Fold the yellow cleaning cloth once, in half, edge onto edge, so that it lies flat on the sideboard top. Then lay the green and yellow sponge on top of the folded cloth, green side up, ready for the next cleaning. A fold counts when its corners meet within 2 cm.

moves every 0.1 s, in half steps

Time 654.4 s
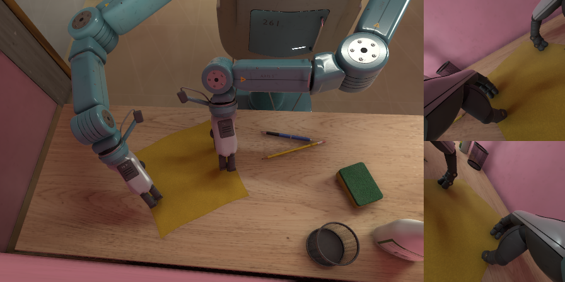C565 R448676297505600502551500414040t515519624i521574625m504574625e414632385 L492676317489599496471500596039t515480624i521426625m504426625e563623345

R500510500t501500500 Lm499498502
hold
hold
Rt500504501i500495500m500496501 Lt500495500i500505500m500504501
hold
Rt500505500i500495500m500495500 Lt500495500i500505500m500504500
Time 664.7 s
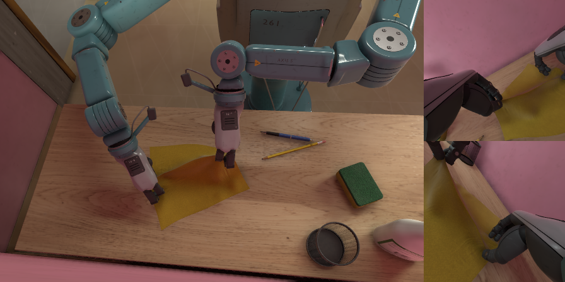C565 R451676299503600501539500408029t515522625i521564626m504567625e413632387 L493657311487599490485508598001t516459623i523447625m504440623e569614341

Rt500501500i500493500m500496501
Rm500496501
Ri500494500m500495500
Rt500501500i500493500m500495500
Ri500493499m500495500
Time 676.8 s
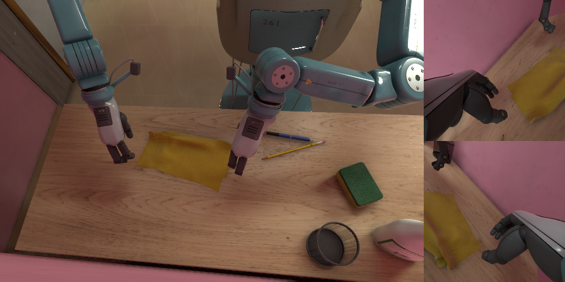C565 R437658319505600501510500401040t515519625i521574626m504574625e408592409 L504658311491599504533500594041t515482625i521426625m504426625e586633339

R500502500500498500500 L497502499498502501500
R504504498500488500500 L490504498495516498500
R509508496498478501500 L485506495492530497500
R509510496497474499500 L480506493492536497500
R509510496497474499500 L479506491492536497500
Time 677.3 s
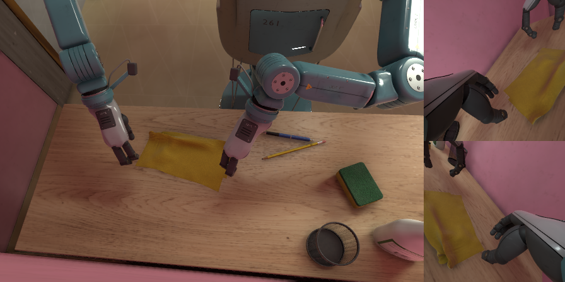C565 R438660318505600500525499403040t515519625i521574626m504574625e407594408 L501659310493600500552503585041t515482625i521426625m504426625e587633339

R509510496498474501500 L480506493492538497500
R509510496498472501500 L480506493492538497500
R511510495498472501500 L480508493492538497500
R508512494498474501500 L480508493492536497500
R509512496498474501500 L480506493490536498500
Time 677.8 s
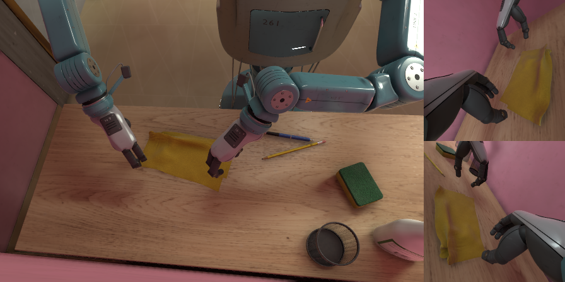C565 R441662317504600500547498412040t515519625i521574626m504574625e407597405 L496661308496600495577506563041t515482625i521426625m504426625e586633339

R507512497497472499500 L480506493490538498500
R507512497497472499500 L480506493492538497500e492488497
R507514497498472501500 L482508493492536497500e491478495
R507514497498474501500 L482508493492536497500e491472495
R506512498498474501500 L480506493492538497500e488472498
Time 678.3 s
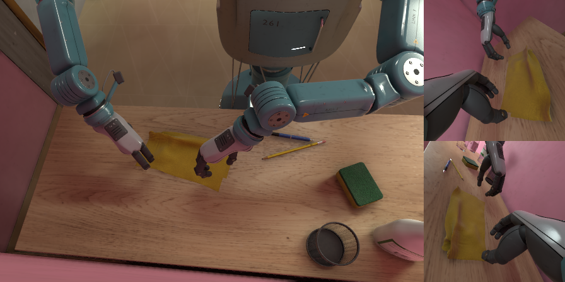C565 R443666316504600499567497426040t515519625i521574626m504574625e408599400 L490663306496599489594507534041t515482625i521426625m504426625e584629338

R504514498498472501500 L480508493492538497500e482474499
R506514498498472501500 L482510493492538497500e481478501
R506514498498474501500 L482510494490536498500e477482503
R504514498498474501500 L483512496490536498500e474486505
R502520499498478501500 L485516495492538497500e471490508
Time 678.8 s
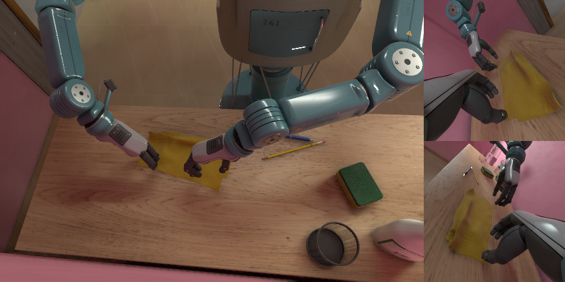C565 R444669316504600499583496445040t515519625i521574626m504574625e409601395 L486665304494598483600506500041t515482625i521426625m504426625e579623338

R502526499498482501500 L487524495494534496500e467494509
R501528497498488501500 L487540495495520498500e472504510
R500530500500492500500 L489552494
R500528500 L494550496
R500524500 L497538499
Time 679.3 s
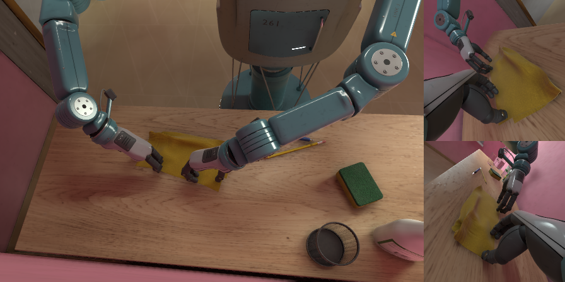C565 R444676316504600498587496452041t515518625i521574626m504574625e410604391 L483676303493598481599505488041t515482625i521426625m504426625e572626341

R500514500 L500520500
hold
Lt502499500
R498514501t501501499 Lt502498500
R498514501499500498500t501502499 Lt503498500
L501514497
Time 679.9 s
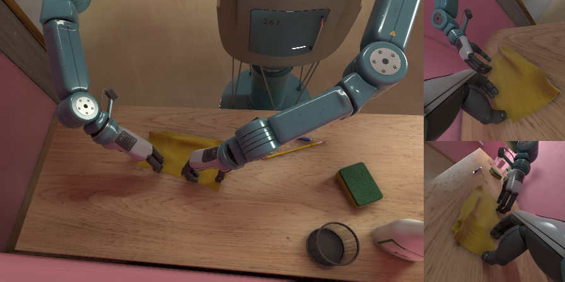C565 R444676316503600498587497452041t515518624i521574626m504574625e410604390 L483676303494598480599504488041t514482624i521426625m504426625e571626341

Lt503498500
Rt501501501i500498500m500499500 Li500499500
R500512500t500504501i500494500m500495500 L499514498t502495500i500504500m500505500
R504512498 L496514500
R506514498t500505500i500494500m500495500 L494514500m500505500
R506514498i500494500m500495500 L491514499i500504500m500505500
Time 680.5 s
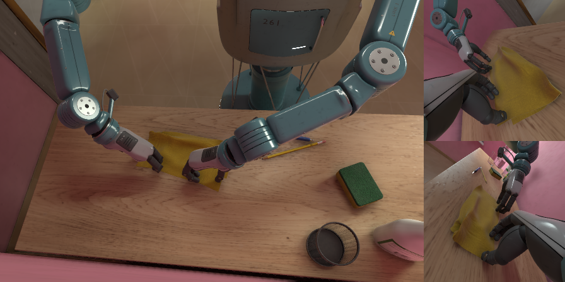C565 R445676315503600498587497451036t514518625i521567626m504569625e410604390 L483676304494598480599504488038t513483625i521429625m504431625e571626341

R506514498t501502500i500494500m500495500 L491514499i500504500m500505500
R506514498i500493500m500495500 L492514501t502498500i500504500m500505500
R506514500i500493500m500495500 L492514501i500504500m500505500
R506514500i500492500m500495500 L492514501i500504500m500505500
R506514500i500492499m500495500 L492514501i500504500m500505500
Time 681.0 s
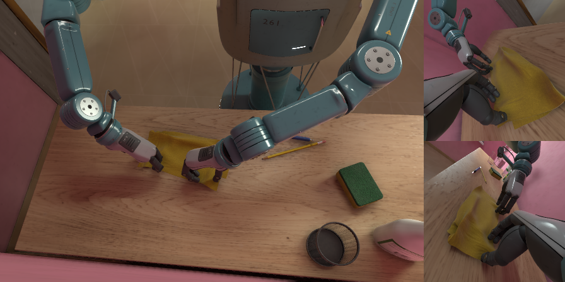C565 R447676315502600498587497452030t514515625i521559627m504561626e411603389 L481676304494598480599504488032t513485625i521436625m504439625e569626342

R508514499i500491499m500495500 L492514501i500503501m500505500
R506514500i500491499m500494500 L492514501i500503501m500505500
R506514500i500492499m500494500 L492514501i500504500m500505500
Ri500493498m500494500 L494514502i501505500m500505500
Rm500494500 L496514502i501504500m500505500
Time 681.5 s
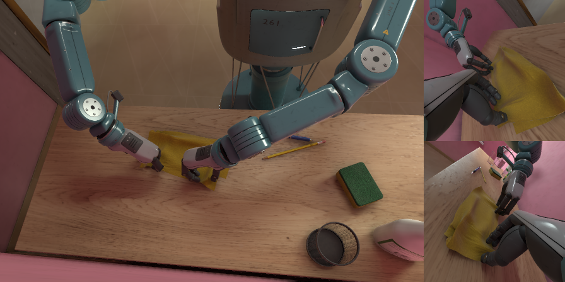C565 R448676314502600498587497451021t514514625i521548625m504552626e411603389 L479676304493598480599504488025t513485625i521443625m504447626e568626343

Rm500494500 Li500504500m500505500
Rt502513499i499497499m500498499 Li500504501m500505500
R503508501t502522497i499492497m500496497 L502508499i500504501m500505500
R503498501t503528494i498488494m501494496 L502500499i500506499
R502482504t503523494m501494497 L503484503t501491499m500502499
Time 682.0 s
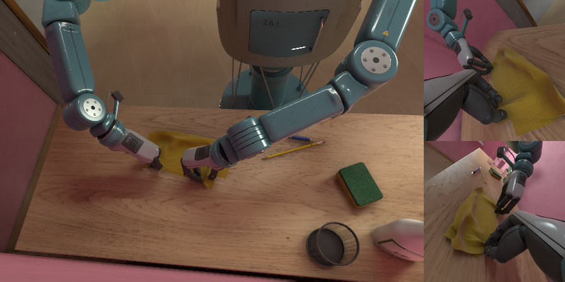C565 R448676314503600498587497452000t515529623i521543623m505545623e411603389 L479676305493598481599505488014t515481625i521451625m504454626e568626343

R501462508m500495498 L505466507t501483497i499509496m500504497
R505448517t502517496m500496499 L507448517t502477495i499511495m500506496
R509444527 L509444527t502481495i499510495e528464484
R507458523t501517495 L507456523t502484496i499510496
R504480514t501518494
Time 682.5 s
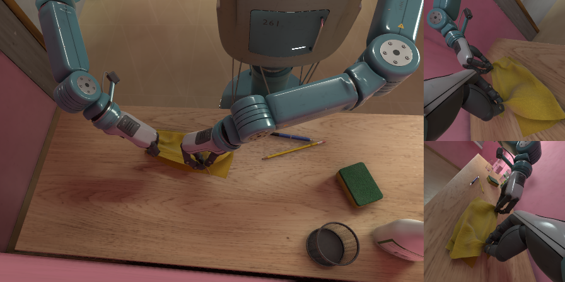C565 R450664319504600497587496451000t516531624i522545624m505543624e409600396 L480664309493598480599505488000t516468623i521455624m504457623e573620340

L501498502t501484495
R499502498 Lt501483495i498511495
hold
hold
hold
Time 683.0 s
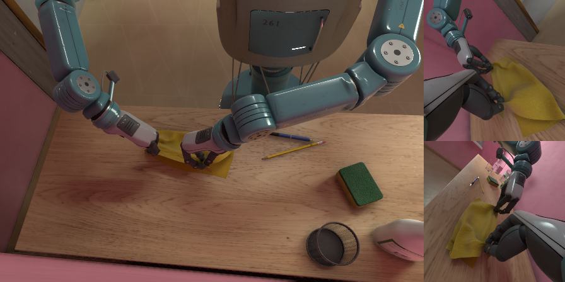C565 R450664319504600498587496451000t516532623i522545624m505543624e409600396 L481664309493598481599505488000t515467623i524456624m504457623e573619340

L500500500t502484495i495509496
R501498502 L502498504
R505480513500498500500 L505482517499498498500
R508460525499496503500 L509466531499494498500
R511446532497496503500 L514452544497492499500
R513444531497494503500 L516448548499492498500
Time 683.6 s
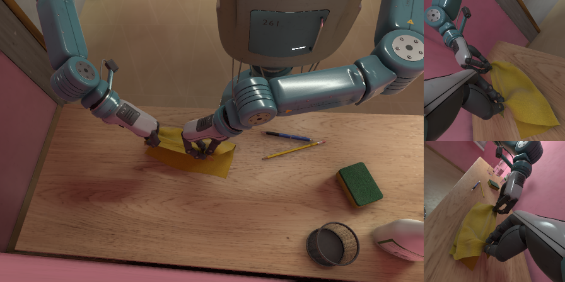C565 R451657323502600497588496453000t516532623i522545624m505543624e408599401 L482658315495598480600504491000t515467623i524456623m504457623e578615338

R513442531499494503500 L516444548499490498500
R512438530499494503500 L515442546499490498500e521448498
R513436527497494503500 L515440541499490498500
R516436522497494503500 L517436534499490498500e513440505
R515434515499494503500 L515432526499492498500e511432511
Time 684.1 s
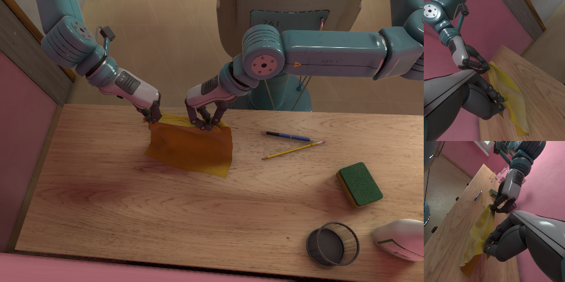C565 R455641330500600494591498458000t516532623i522545624m505543624e407597407 L486642326498598478600502500000t515467623i524456623m504457623e583602338

R514432514499494503500 L515430520498492496500e511432515
R515432511497494503500 L514430514499490498500
R515434509 L513428510499490498500
R514434507498496501500 L514428507499490498500
R514434507499494503500 L514430507497490497500
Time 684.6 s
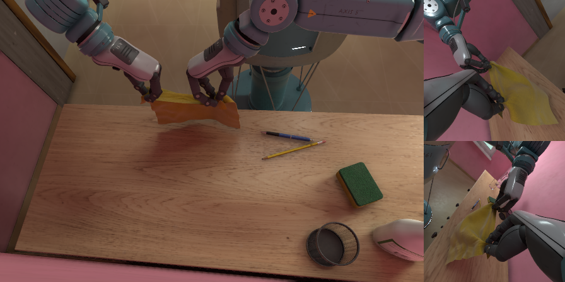C565 R458623333498600492593499462000t516532623i522545624m505543624e409590407 L490624330501597477600501509000t515467623i524456623m504457623e585588341

R514440507497494503500 L514436507497492497500
R511450506 L511448506499494498500
R505470502498498501500 L508470503
L503490501500498500500
L500500500
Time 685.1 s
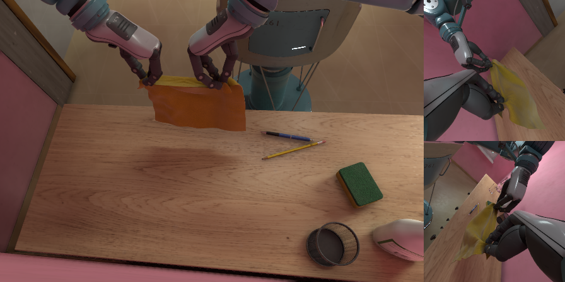C565 R461613334496599490594500465000t516532623i522545624m505543624e411585406 L493613331504597476599500513000t515466623i524456623m504457623e585582344

hold
hold
hold
hold
hold
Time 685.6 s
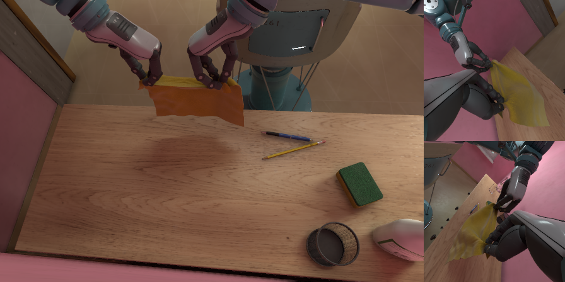C565 R461613334496599490594500465000t516532623i522545624m505543624e411585406 L493613331504597476599500514000t515466623i524456623m504457623e585582344

hold
hold
hold
hold
hold
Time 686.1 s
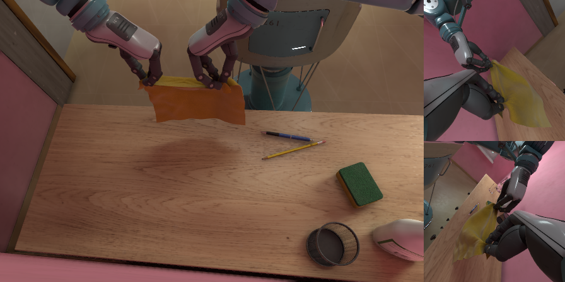C565 R461613334496599490594500465000t516532623i522545624m505543624e411585406 L493613331504597476599500513000t515466623i524456623m504457623e585582344

hold
hold
hold
hold
hold
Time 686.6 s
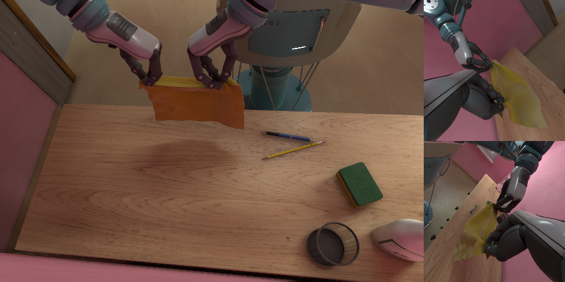C565 R461613334496599490594500465000t516532623i522545624m505543624e411585406 L493613331504597476599500513000t515466623i524456623m504457623e585582344

hold
hold
hold
hold
hold
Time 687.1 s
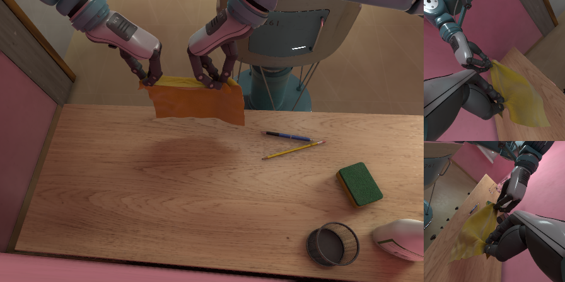C565 R461613334496599490594500465000t516532623i522545624m505543624e411585406 L493613331504597476599500513000t515466623i524456623m504457623e585582344

hold
hold
hold
hold
hold
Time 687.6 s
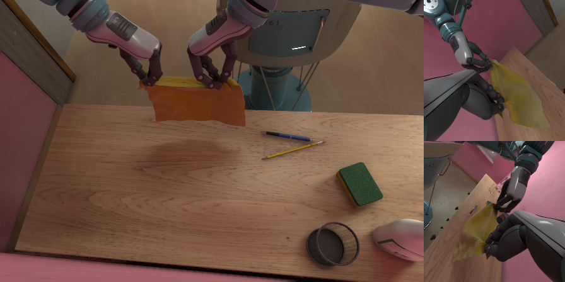C565 R461613334496599490594500465000t516532623i522545624m505543624e411585406 L493613331504597476599500513000t515466623i524456623m504457623e585582344

hold
hold
hold
hold
hold
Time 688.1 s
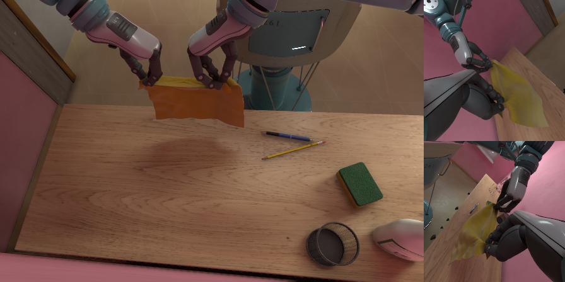C565 R461613334496599490594500465000t516532623i522545624m505543624e411585406 L493613331504597476599500513000t515466623i524456623m504457623e585582344

hold
hold
hold
hold
hold
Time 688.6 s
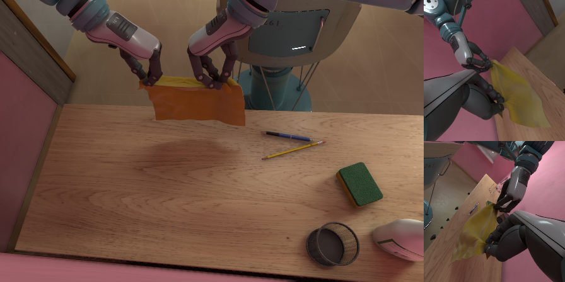C565 R461613334496599490594500465000t516532623i522545624m505543624e411585406 L493613331504597476599500513000t515466623i524456623m504457623e585582344

R500504500 L500504500e503494503
R502524499498500501500 L501524497498500501500
R501546497496500500500 L502546495
R501564493496500500500 L502562490496500502500
R501570487494500500500 L501570487496500502500
